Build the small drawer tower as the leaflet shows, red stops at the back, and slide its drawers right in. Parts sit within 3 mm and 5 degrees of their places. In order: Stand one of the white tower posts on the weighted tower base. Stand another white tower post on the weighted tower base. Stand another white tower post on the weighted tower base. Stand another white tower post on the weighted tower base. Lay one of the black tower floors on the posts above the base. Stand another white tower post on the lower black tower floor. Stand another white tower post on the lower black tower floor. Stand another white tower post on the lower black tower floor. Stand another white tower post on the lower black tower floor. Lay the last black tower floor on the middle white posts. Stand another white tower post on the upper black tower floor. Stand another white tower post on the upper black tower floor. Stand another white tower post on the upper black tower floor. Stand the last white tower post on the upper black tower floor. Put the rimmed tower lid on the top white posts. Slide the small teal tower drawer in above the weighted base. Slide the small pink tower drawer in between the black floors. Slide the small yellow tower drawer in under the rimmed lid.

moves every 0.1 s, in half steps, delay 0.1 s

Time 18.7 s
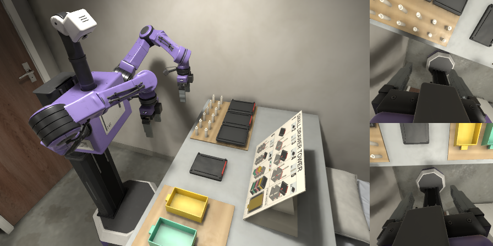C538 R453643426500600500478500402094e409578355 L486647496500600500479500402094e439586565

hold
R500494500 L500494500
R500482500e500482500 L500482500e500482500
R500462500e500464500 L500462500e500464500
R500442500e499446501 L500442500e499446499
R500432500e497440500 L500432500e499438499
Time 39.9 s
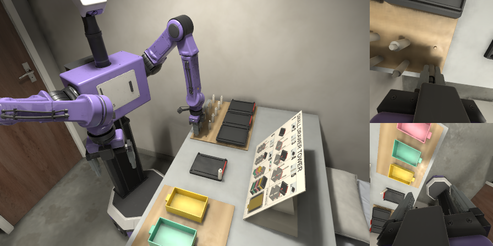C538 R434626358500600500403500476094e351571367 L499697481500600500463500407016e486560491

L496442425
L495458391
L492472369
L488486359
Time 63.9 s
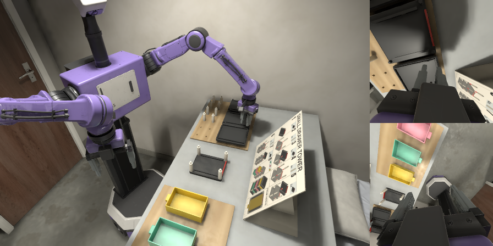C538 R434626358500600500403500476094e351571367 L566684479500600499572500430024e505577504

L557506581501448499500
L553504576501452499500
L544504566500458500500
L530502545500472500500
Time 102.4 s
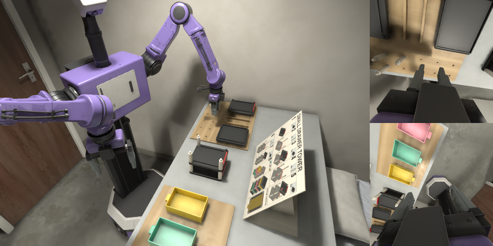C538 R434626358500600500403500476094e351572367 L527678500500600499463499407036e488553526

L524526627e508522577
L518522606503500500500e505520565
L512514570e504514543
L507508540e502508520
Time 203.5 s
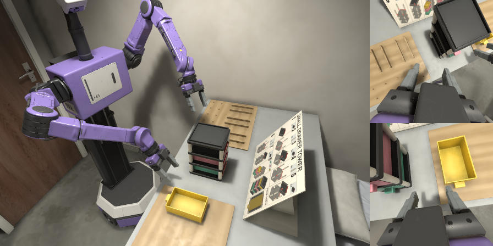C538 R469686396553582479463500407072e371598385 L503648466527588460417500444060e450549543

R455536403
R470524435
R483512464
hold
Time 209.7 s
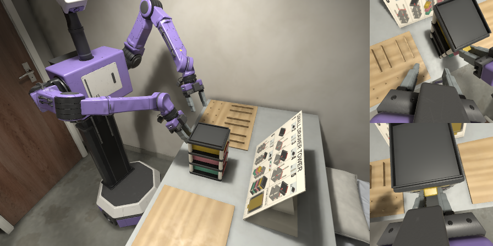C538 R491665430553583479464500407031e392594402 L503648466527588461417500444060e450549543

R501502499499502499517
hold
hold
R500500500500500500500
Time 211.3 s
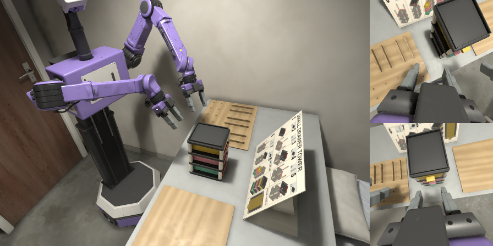C538 R479646435553582479463500407048e383581399 L503648466527588460417500444060e451549543

hold
hold
hold
hold
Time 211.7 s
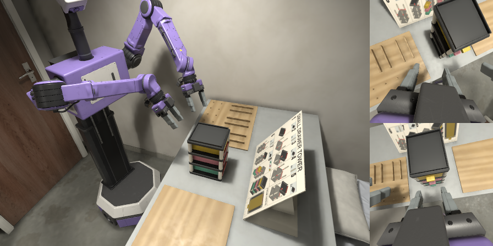C538 R478646435553582479463500407048e383581399 L503648466527588461417500444060e450549543

hold
hold
hold
hold
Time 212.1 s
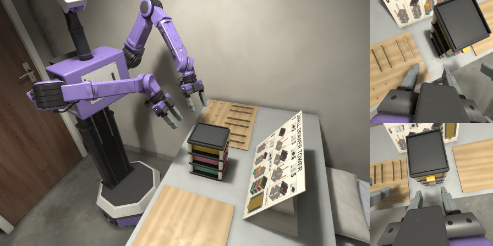C538 R478646435553582479463500407048e383581399 L503648466527588461417500444060e450549543

done
